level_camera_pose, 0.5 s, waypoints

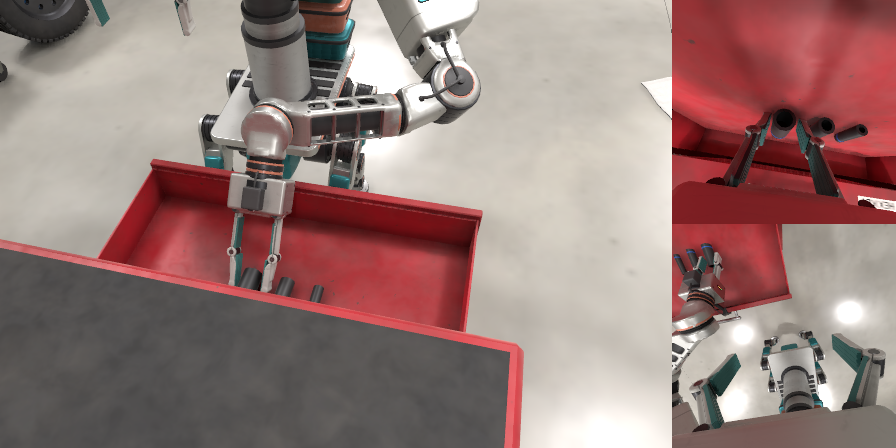R -334 475 787, 0 100 0, -97 0 25, 144. L -188 784 494, -18 69 -70, 97 0 -25, 45. Camera 1527, -4 79 61, 100 5 0
R416619447500600500403500525144 L453696373482569430597500475045

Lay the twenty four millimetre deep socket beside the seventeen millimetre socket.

R417619447 L455674382482569430597500475085
